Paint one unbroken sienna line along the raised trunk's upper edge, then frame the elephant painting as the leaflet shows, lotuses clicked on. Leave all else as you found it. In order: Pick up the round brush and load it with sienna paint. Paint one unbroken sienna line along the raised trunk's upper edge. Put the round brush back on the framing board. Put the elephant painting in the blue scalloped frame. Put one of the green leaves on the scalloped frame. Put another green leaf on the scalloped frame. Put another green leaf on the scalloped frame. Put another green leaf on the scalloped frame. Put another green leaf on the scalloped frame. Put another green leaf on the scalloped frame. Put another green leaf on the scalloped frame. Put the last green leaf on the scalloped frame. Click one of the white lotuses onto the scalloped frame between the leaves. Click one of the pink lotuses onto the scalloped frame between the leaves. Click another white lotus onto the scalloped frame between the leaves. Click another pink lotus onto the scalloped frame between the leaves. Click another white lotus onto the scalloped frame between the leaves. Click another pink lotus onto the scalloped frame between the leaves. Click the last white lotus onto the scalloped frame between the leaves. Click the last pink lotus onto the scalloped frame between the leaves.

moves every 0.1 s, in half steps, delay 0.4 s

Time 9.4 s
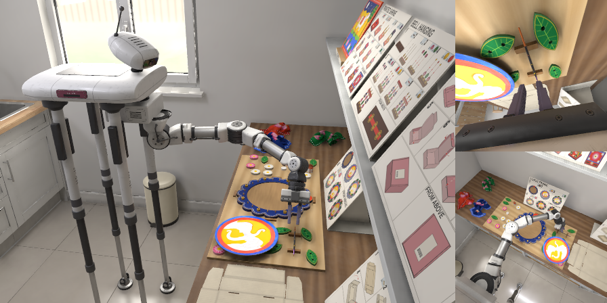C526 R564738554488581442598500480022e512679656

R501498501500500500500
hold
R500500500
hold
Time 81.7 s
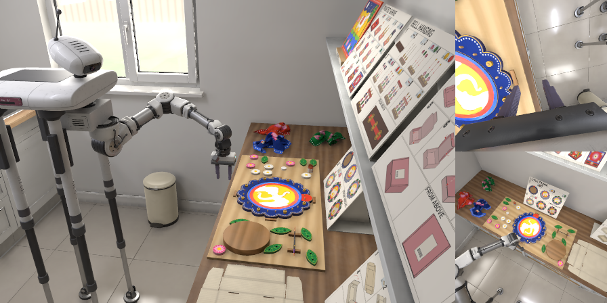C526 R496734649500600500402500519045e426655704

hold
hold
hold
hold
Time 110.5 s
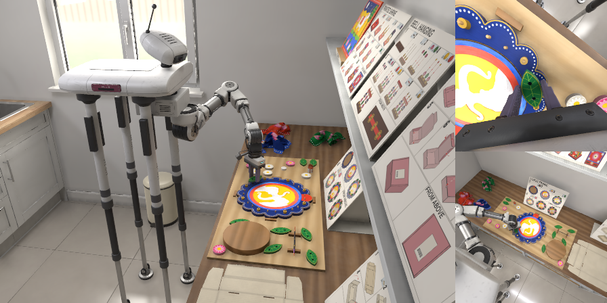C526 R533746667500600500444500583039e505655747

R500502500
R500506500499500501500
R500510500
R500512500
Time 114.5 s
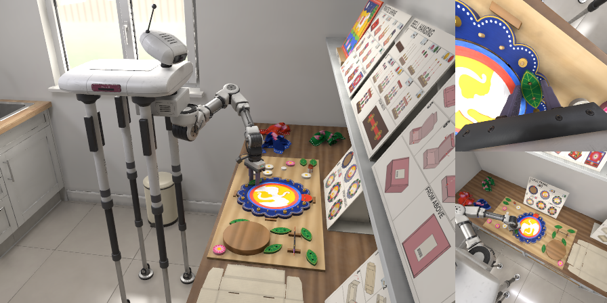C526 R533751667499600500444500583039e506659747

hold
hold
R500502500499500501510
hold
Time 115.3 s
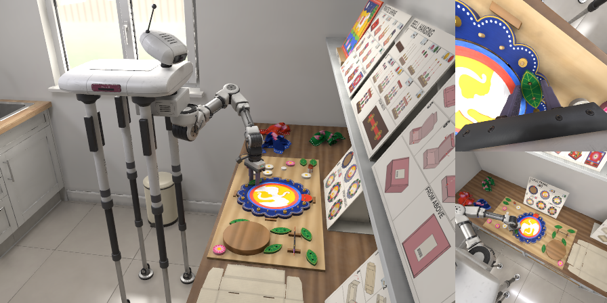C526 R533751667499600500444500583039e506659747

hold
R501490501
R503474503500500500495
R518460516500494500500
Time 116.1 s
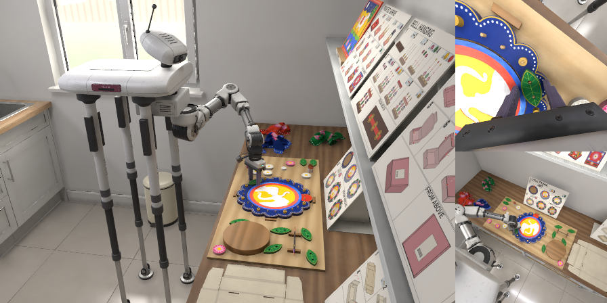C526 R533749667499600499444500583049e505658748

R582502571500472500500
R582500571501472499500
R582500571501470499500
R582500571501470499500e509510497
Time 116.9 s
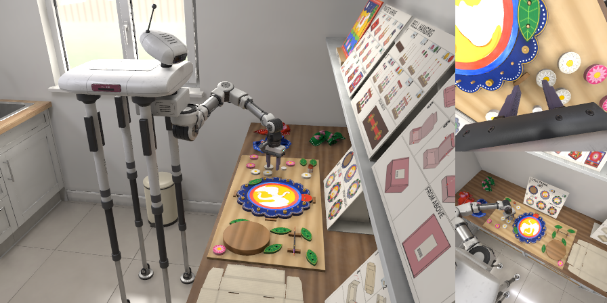C526 R563742692499600499418500557044e499658752

R583500570503472500500
R582502568501472499500e537520475
R580502570501470499500e539518471
R573508565501476499500e540524470
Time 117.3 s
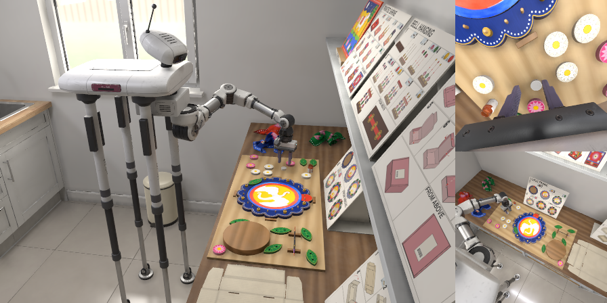C526 R577742705499600499409499542044e503660750

R562518554501482499500
R547528538501490499500
R535528528501494499500
R521522516
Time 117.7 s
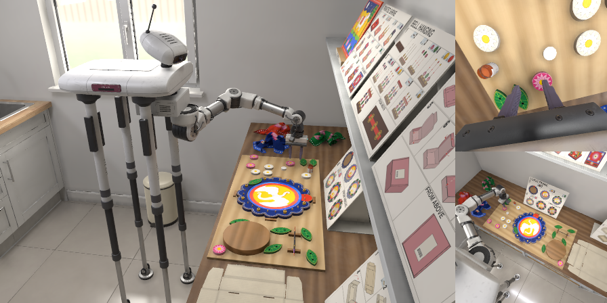C526 R596742721499600500402499520044e512666744

hold
hold
hold
hold
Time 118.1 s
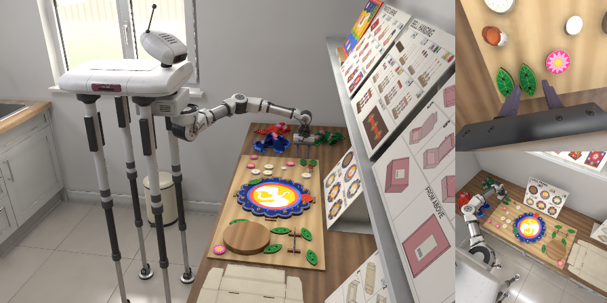C526 R605747728499600500401499513044e517673740

hold
hold
hold
hold
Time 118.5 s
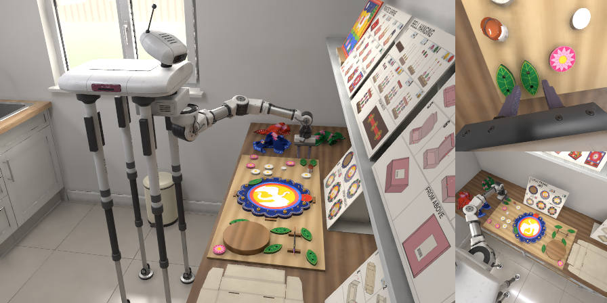C526 R606748728499600500401499514044e517673740

hold
hold
hold
hold
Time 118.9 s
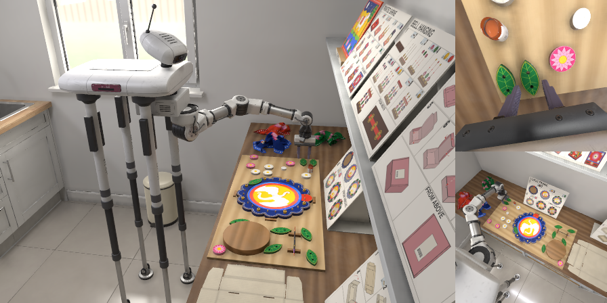C526 R606748728499600500401499514044e517673740

hold
hold
hold
hold
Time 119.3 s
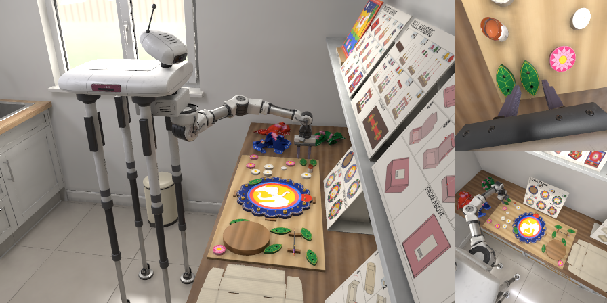C526 R606748728499600500401499514044e517673740

hold
hold
R501512501
R503524503
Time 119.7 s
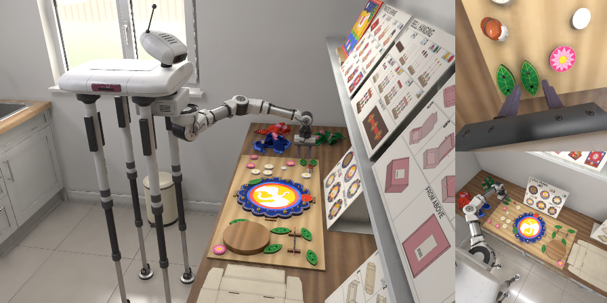C526 R606748728499600500401499514044e517673740

R501532501
R501528499
R500518500
hold
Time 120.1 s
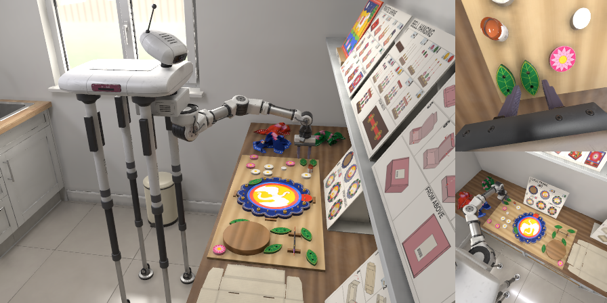C526 R606749728499600500401499514044e518673740

R500500500
R500500500500500500490
hold
R500500500
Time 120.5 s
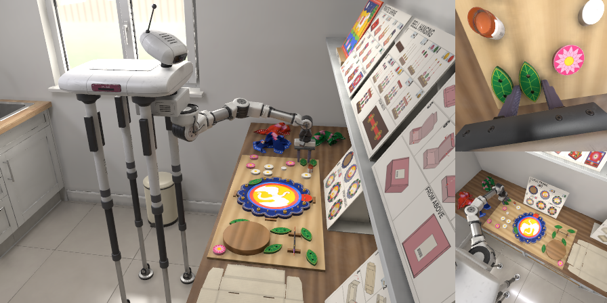C526 R606754729499600500401499514044e518677739

hold
hold
hold
R500498500500500500493
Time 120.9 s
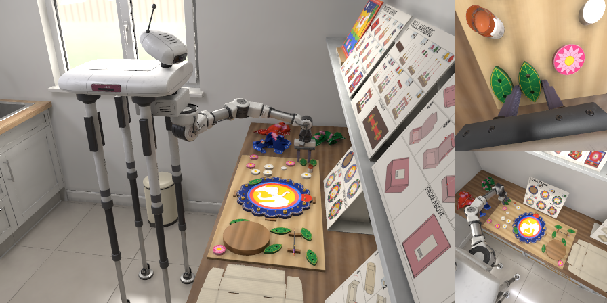C526 R606754729499600500401499513044e518677739

R500482500500500500504e501484499
R500462497e497472500
R496440484500496500500e496462501
R488436467500490500500e490456504
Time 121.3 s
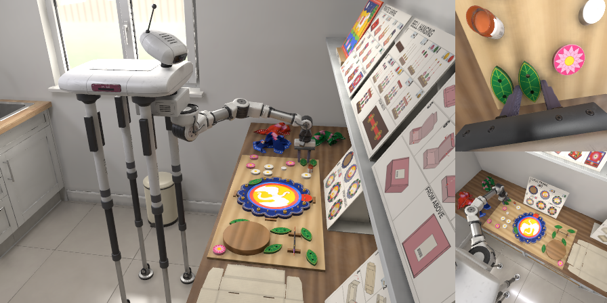C526 R606754729499600500401499513039e518677739

R480450439500480500500
R471476412500470500500
R466494395499466501500e497476497
R464500390499466501500e502474490
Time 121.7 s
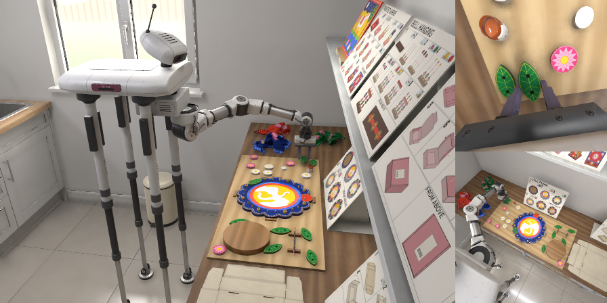C526 R606748727499600500401499513039e518672739

R463500392499466501500e507474485
R464500393500464500500e512478480
R466500395500464500500e513476476
R466500392499466501500e519480471
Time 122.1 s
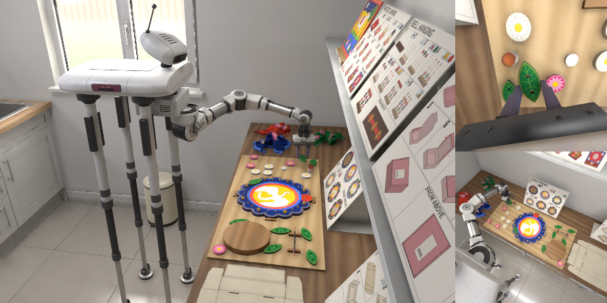C526 R600741712500600501400500494039e516665740

R464500393499466501500e521480467
R464500393500466500500e523484464
R467510404500470500500e523492464
R475516419499478499500e523498467
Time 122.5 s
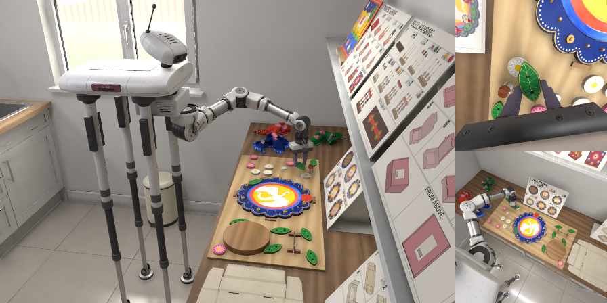C526 R592741688500600501405500468039e519659734

R482524440499486501500e519506474
R487524460
R492518480
hold
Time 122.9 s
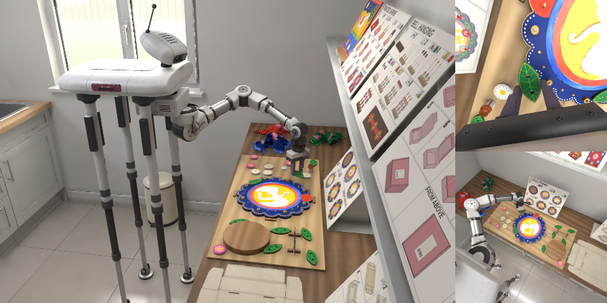C526 R585742667500600501415500448039e524656727

hold
hold
hold
hold
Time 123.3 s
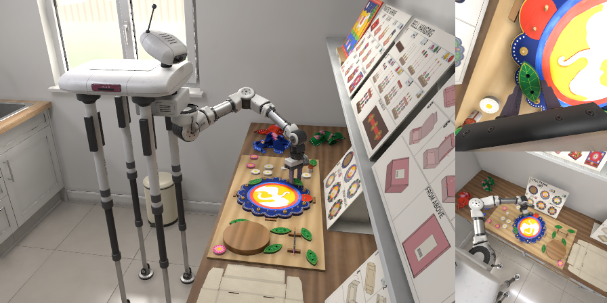C526 R583746660499600500417499444039e526658725

hold
hold
hold
hold
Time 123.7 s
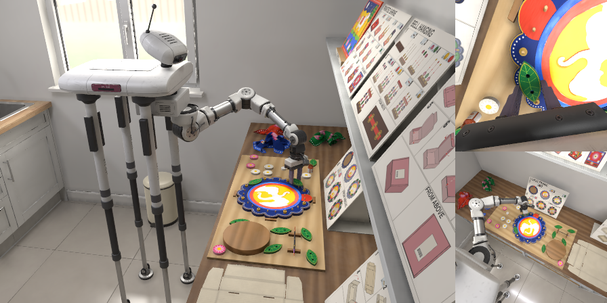C526 R582746660499600500417499444039e526658725

hold
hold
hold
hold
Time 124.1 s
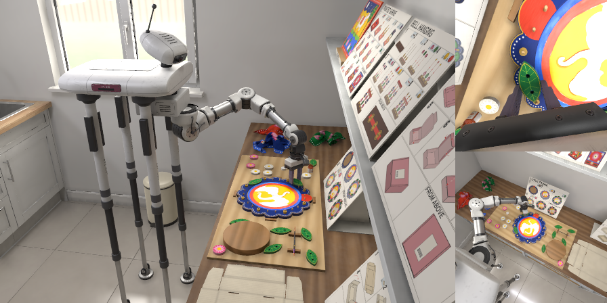C526 R582746660499600500417499444039e526658725

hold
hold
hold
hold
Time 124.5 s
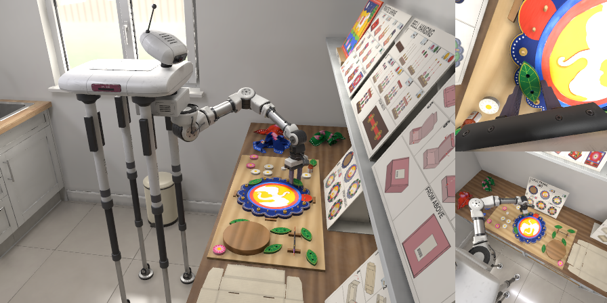C526 R582746660499600500417499444039e526658725

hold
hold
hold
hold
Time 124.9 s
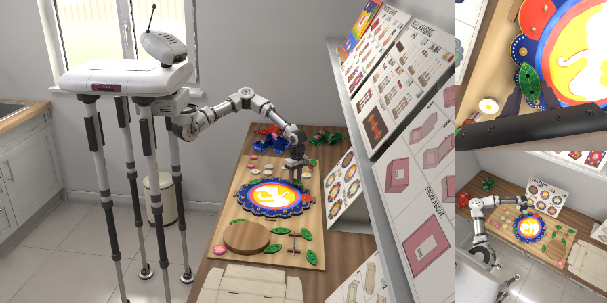C526 R582746660499600500417499444039e526658725

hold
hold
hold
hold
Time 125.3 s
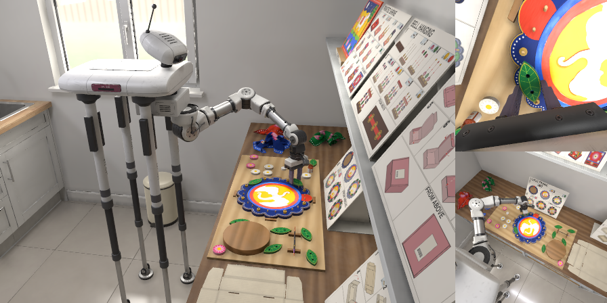C526 R582746660499600500417499444039e526658725

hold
R500502500
R500506500499500499500
R500512500
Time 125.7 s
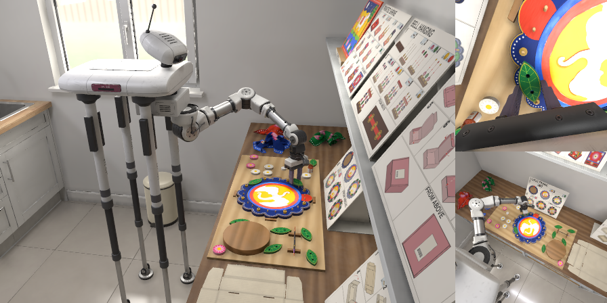C526 R582746660499600500417499444039e526658725

R500514500499498499500
R501512501
R501512501
R501512501
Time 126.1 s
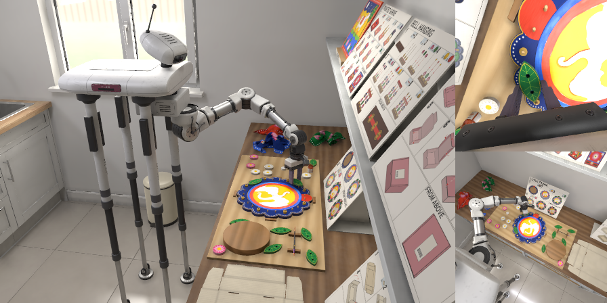C526 R582747660500600500417500444039e526659725

R500512500
R500510500
hold
hold
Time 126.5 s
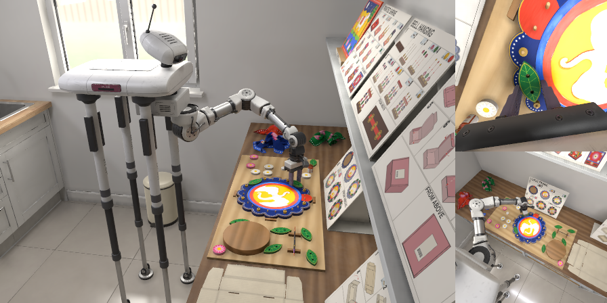C526 R583749660500600499417500444039e526660725

R500502500
hold
hold
hold
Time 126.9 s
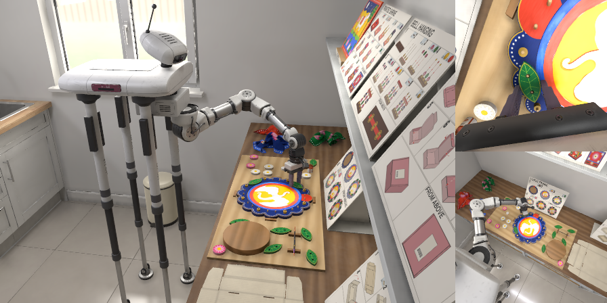C526 R583751660500600499417500444039e526661725

hold
hold
hold
hold
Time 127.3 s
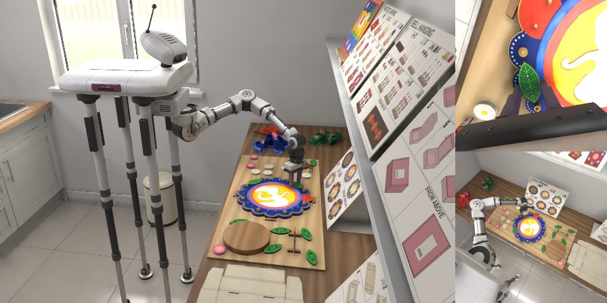C526 R583751660500600499417500444039e526661725

hold
hold
hold
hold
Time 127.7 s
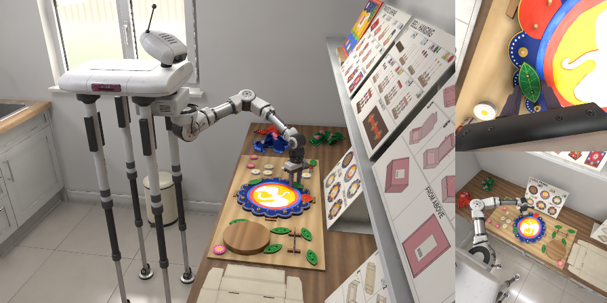C526 R583751660500600499417500444039e526661725

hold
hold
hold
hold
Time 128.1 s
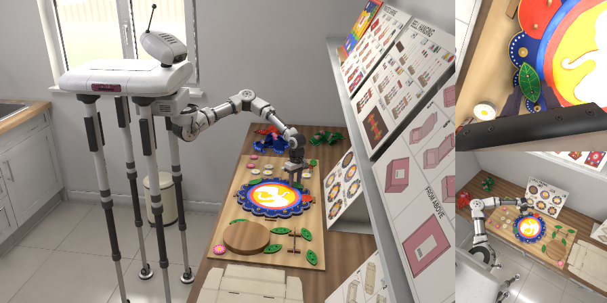C526 R583751660500600499417500444039e526661725

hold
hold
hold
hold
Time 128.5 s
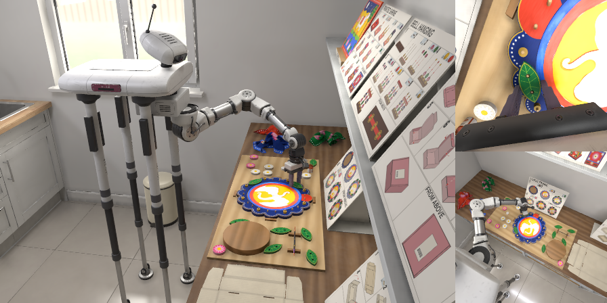C526 R583751660500600499417500444039e526661725

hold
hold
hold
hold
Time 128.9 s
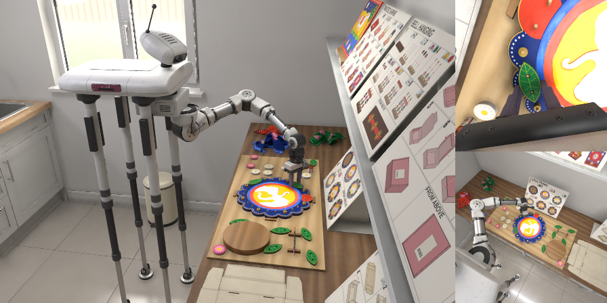C526 R583751660500600499417500444039e526661725

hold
R500502500501500499510
hold
R500502500500500500500
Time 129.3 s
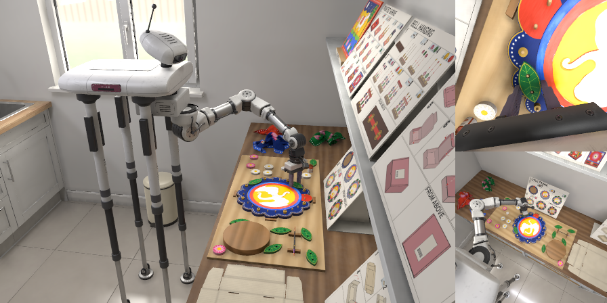C526 R583751660500600499417500444039e526661725

hold
R501494501
R503480503500502500500
R508464514500506500503e491480505
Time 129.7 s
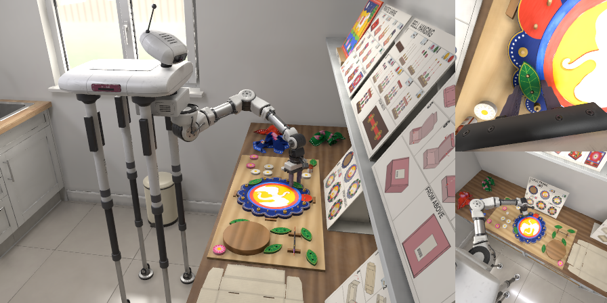C526 R583751660501600500417500444041e526661725

R522456537500514500500e486480514
R534462562500524500500e483490522
R543480580500532500500e485508525
R550494590500536500500e488520525
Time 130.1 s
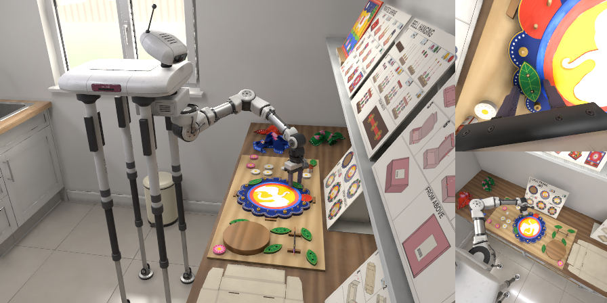C526 R583750661500600499417500444049e526660725

R552500595501538501500e491522520
R552500595501538499500e495522515
R552500595501538499500e500528511
R553500593501536499500e503528506
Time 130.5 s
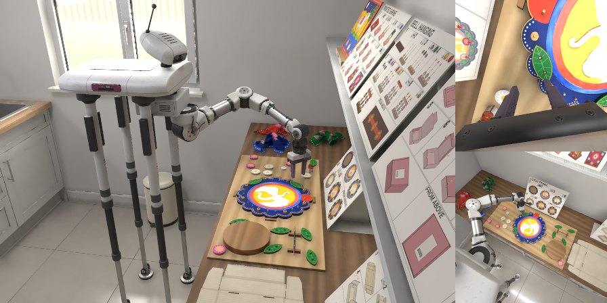C526 R590743674500600499408500460052e522660730

R552500595500536500500e507526499
R552500595501538499500e513526493
R552502595501538499500e517530486
R549506586501534499500e519530479
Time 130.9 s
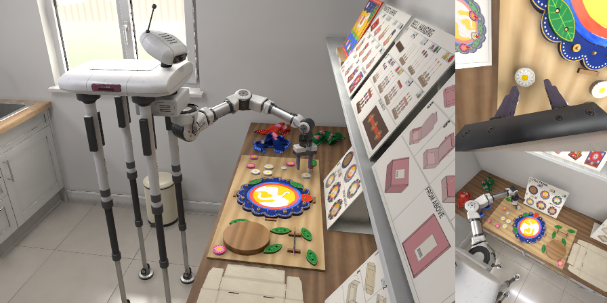C526 R600742690500600499402500482052e522664733

R542514576501526499500e525530474
R534520562503518500500
R524526543503510500500
R516524526501504499500
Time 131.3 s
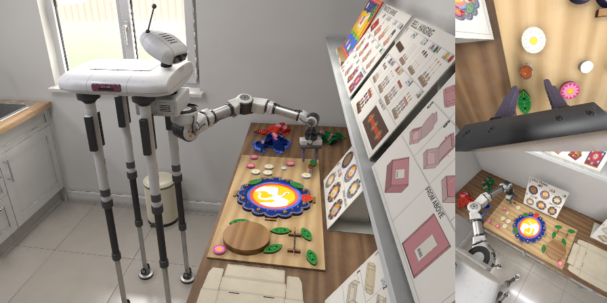C526 R612743711499600499401499511052e525671730

R510514513
hold
hold
hold
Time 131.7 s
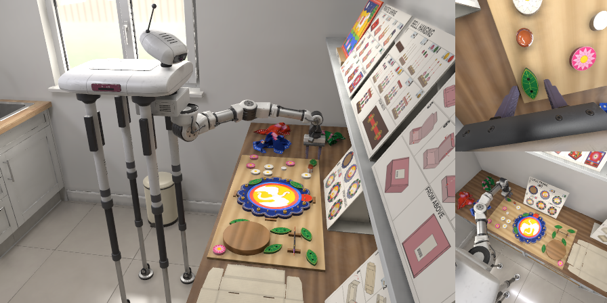C526 R617746722499600500402499522052e528676726

hold
hold
hold
hold
